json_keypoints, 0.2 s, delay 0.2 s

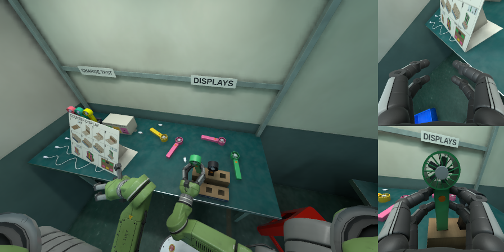R 430 -45 172, 94 -33 5, -33 -93 15, 23, tips 18 -19 146, 18 21 146, -18 21 146, -18 -18 146. L 321 339 210, 28 77 -58, 59 -61 -53, 45, tips 18 30 147, 18 -31 147, -18 -31 147, -18 31 147. Base. Camera 112 -1 770, 71 -1 -70, -2 -100 0
{"right": {"points": [316.8, -5.4, 165.1, 437.2, -24.8, 168.3, 422.9, -64.8, 174.7], "thumb": [18.2, -18.5, 145.7], "index": [18.4, 20.5, 145.9], "middle": [-18.4, 20.9, 145.6], "ring": [-18.4, -18.3, 145.6]}, "left": {"points": [287.6, 247.2, 279.5, 340.0, 319.6, 193.2, 301.9, 359.2, 227.5], "thumb": [18.4, 30.2, 146.8], "index": [18.4, -30.6, 146.7], "middle": [-18.4, -31.0, 146.8], "ring": [-18.4, 30.5, 146.5]}, "base": [0.0, 0.0, 0.000]}

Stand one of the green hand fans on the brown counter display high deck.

{"right": {"points": [317.4, -6.3, 159.9, 435.3, -32.5, 164.2, 425.9, -58.7, 168.4], "thumb": [18.2, 14.3, 127.5], "index": [18.4, -24.6, 117.4], "middle": [-18.4, -23.0, 118.6], "ring": [-18.4, 23.8, 119.6]}, "left": {"points": [287.8, 247.2, 279.3, 340.1, 319.8, 193.0, 302.1, 359.3, 227.5], "thumb": [18.4, 30.3, 146.9], "index": [18.4, -30.4, 147.0], "middle": [-18.4, -31.4, 147.2], "ring": [-18.4, 30.4, 146.6]}}
